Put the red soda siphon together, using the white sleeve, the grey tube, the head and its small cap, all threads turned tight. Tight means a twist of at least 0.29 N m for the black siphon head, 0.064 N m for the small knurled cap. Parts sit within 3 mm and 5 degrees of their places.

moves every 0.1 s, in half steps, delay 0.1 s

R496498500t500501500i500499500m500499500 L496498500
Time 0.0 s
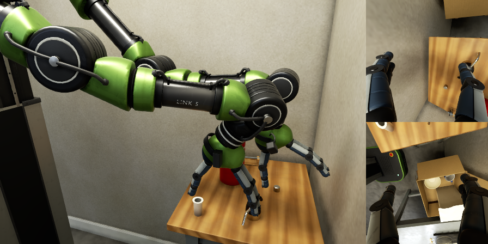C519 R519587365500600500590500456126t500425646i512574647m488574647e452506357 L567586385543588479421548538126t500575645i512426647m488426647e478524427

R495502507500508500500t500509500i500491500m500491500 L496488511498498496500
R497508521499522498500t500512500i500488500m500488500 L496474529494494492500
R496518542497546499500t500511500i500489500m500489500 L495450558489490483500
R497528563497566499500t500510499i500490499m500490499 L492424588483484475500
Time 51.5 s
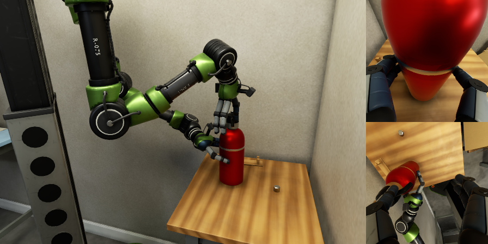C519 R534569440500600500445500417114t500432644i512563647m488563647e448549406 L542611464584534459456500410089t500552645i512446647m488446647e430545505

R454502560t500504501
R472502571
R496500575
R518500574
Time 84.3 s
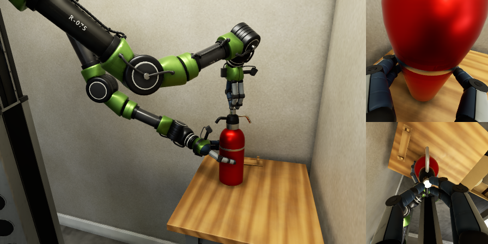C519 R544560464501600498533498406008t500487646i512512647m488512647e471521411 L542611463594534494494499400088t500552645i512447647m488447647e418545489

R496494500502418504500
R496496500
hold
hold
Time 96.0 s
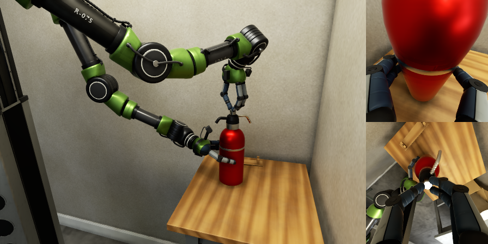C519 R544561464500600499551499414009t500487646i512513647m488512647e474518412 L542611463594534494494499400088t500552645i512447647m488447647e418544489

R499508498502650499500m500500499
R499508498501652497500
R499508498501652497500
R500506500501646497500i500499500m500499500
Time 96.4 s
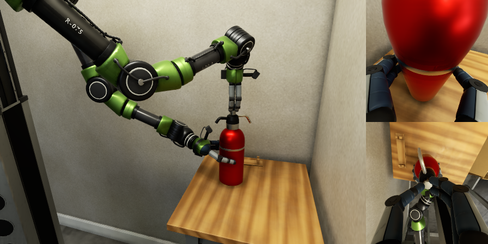C519 R544562464499600498484498401009t500487645i512513647m488513646e466526410 L542611463594534494494499400088t500552645i512447647m488447647e418544489

R500496500503608496500
R498488501503556496500
R498486501501480497500m500498500
R497488499499420498500
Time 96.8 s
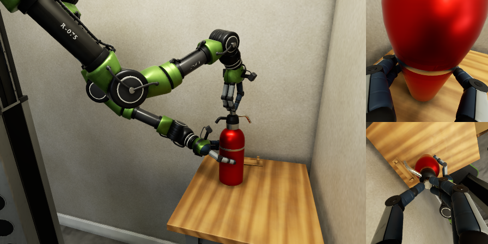C519 R544561464499600499428499430009t500487646i512512647m488513646e460530411 L542611463594534494494499400088t500552645i512447647m488447647e418545489

R497492499500378500500m500499500
R497494499500358500500
R496496502503352501500
R496496502503350501500m500501500
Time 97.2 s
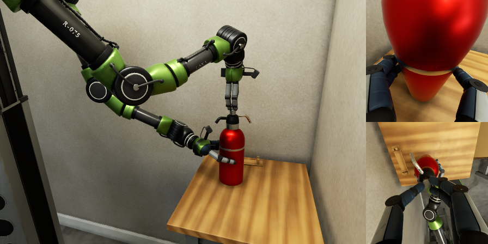C519 R544560463500600498472498404008t500487646i512512647m488512646e465527410 L542611463594534494494499400088t500552645i512447647m488447647e418545489

R496496502504350503500
R496498500504358503500
R496506500504396503500
R496516500502448504500
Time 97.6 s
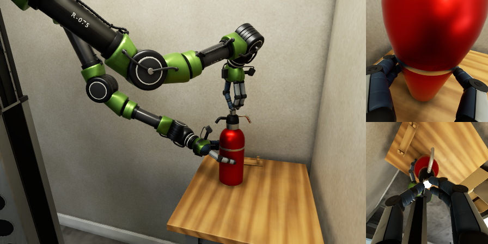C519 R544560464501600498551498414008t500487646i512512647m488512646e475517413 L542611463594534494494499400088t500552645i512447647m488447647e418545489

R497516499501522502500
R499510498500582500500
R499508498499624498500m500499500
R499508498499644498500i500501500
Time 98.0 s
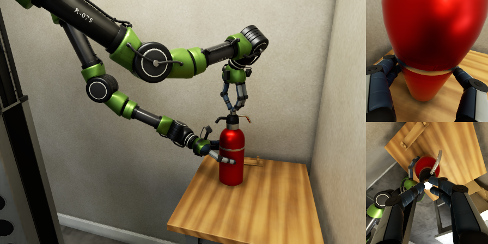C519 R544562464500600499558499418009t500487646i512512647m488513646e476515413 L542611463594534494494499400088t500552645i512447647m488447647e418544489

R499508498501650497500
R499508498501652497500
R499508498501652497500
R499506498503646496500
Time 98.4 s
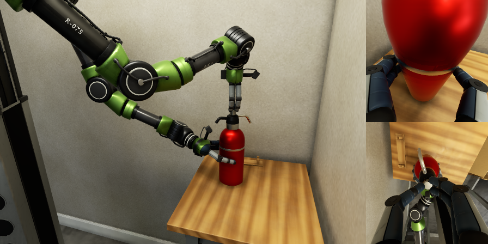C519 R544562464499600498474498403009t500487646i512512647m488513646e464527410 L542611463594534494494499400088t500552645i512447647m488447647e418544489

R500496500503608496500m500499501
R498488501503556496500m500498501
R498486501501480497500
R496488502500420500500
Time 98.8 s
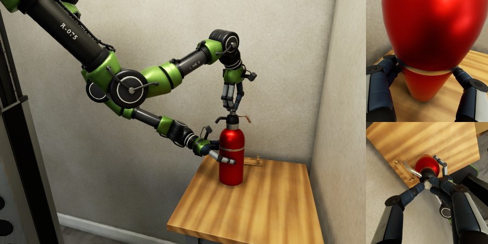C519 R544561463499600499428499430009t500486646i512513647m488513648e460530411 L542611463594534494494499400088t500552645i512447647m488447647e418545489

R497492499500378500500m500499499
R497494499503360501500m500500499
R497496499503352501500
R498496501503350501500m500501500
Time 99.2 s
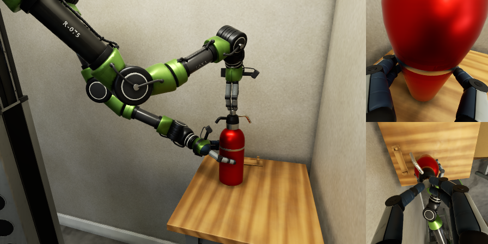C519 R544560463500600498482498402008t500487646i512513647m488511647e467525410 L542611463594534494494499400088t500552645i512447647m488447647e418545489

R496496502503350501500
R496498502504358503500
R496506500504396503500
R496514500502448504500
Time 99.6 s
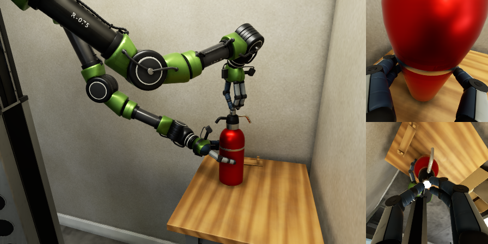C519 R544560464501600498558498419008t500487646i512513647m488512647e477514414 L542611463594534494494499400088t500552645i512447647m488447647e418545489

R497516499501520502500
R497512499500582500500
R499510498499624498500
R499508498499644498500
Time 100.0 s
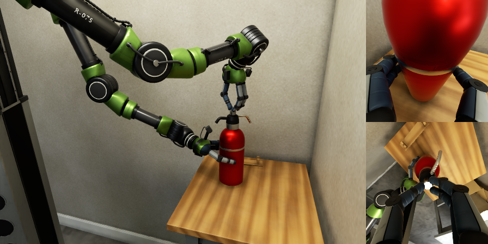C519 R544562464500600499558499419009t500487646i512513647m488512647e476515413 L542611463594534494494499400088t500552645i512447647m488447647e418544489

R499508498502650499500
R499508498501652497500
R499508498503654496500
R500506500501646497500
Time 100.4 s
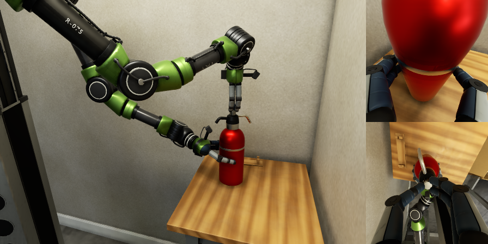C519 R544562463499600498474498403009t500487645i512513647m488513647e464527410 L542611463594534494494499400088t500552645i512447647m488447647e418544489

R500496500503608496500
R500486500 Lt500476499i500518500m500519500
Ri500499500m500497499
R497488499t500501499
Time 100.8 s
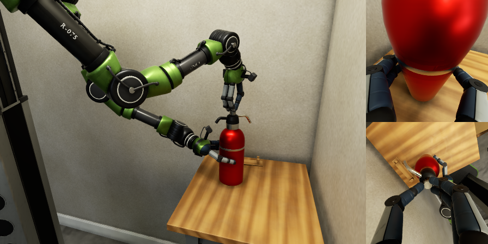C519 R544561463499600499427499432010t500486646i512513647m488514647e460530411 L542611463594534494494499400088t500552645i512447647m488447647e418545489

hold
hold
hold
Ri500501500m500501500
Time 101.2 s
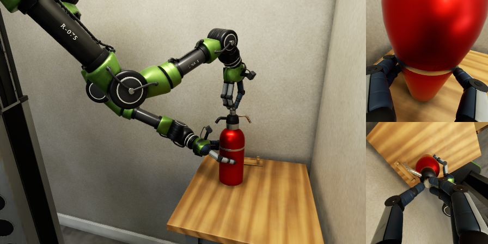C519 R544560463500600499426499433008t500487645i512512646m488511646e460530411 L542611463594534494494499400088t500552645i512447647m488447647e418545489

R498498501500482500500t500493500i500508500m500508500
R497498504500448500500
R497496504500416500500
R498496501502396499500
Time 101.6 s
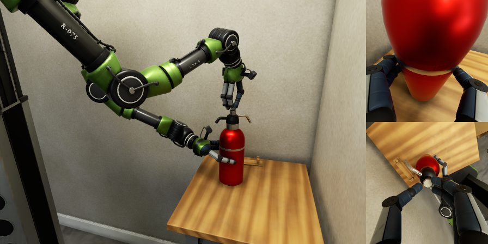C519 R544560464500600499436499423019t500481645i512518646m488517646e460530411 L542611463594534494494499400088t500552645i512447647m488447647e418545489

R497496499502388499500
R497498499503386501500
R497498499503386501500
R496502500501386502500
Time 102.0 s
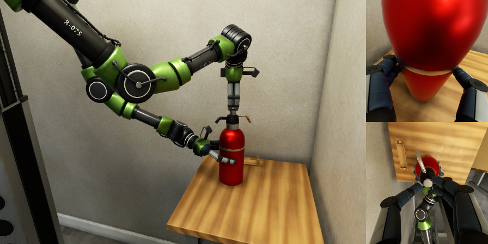C519 R544560464500600499498499400022t500480645i512519646m488519646e468525410 L542611463594534494494499400088t500552645i512447647m488447647e418545489

R496506500503404501500
R498512501503438501500
R498516501
R497518499500490500500
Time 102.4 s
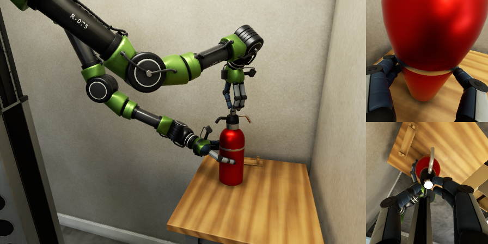C519 R544562464500600500539500408022t500480645i512519646m488519646e473519412 L542611463594534494494499400088t500552645i512447647m488447647e418545489

R497514499
hold
hold
hold
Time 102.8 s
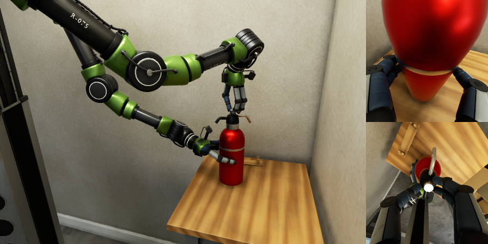C519 R544564464500600500541500409022t500480645i512519646m488519646e473519412 L542611463594534494494499400088t500552645i512447647m488447647e418545489

hold
R497498499500504500500t500504500i500495500m500495500
R497498499500508500500
R497498499500512500500
R497498499500514500500t500504500i500495500m500501500
R497498499500520500500t500504500i500495500
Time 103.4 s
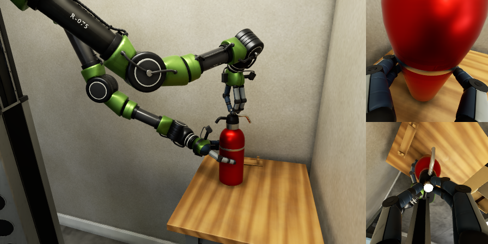C519 R544564464500600500538500407016t500483645i512516647m488517647e472520412 L542611463594534494494499400088t500552645i512447647m488447647e418545489

R497498499500528500500t500499500i500499500m500498499
R497500499500542500500t500507497i500493497m500491497
R497500499500552500500t500514493i500488494m500485495
R498498501502560499500t500516493
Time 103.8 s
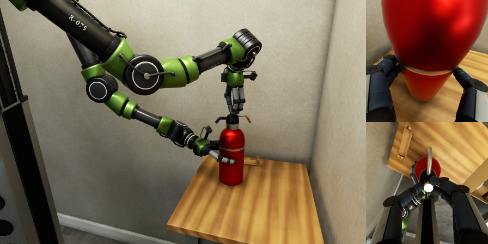C519 R544564464500600500524500403014t500484645i512514647m488517647e471522411 L542611463594534494494499400088t500552645i512447647m488447647e418545489

R498498501501562497500t500517492i500488495m500486495
R498498501501564497500t500518492i500487495m500484494
R497498499499564498500t500520490i500485494m500482493
R497496499500564500500
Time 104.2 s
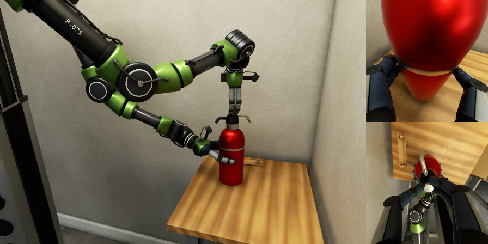C519 R544564464500600500492500400011t500486644i512512646m488516646e466526410 L542611463594534494494499400088t500552645i512447647m488447647e418545489

R497498499500562500500i500486494m500481493
R497498499500490500500
hold
hold
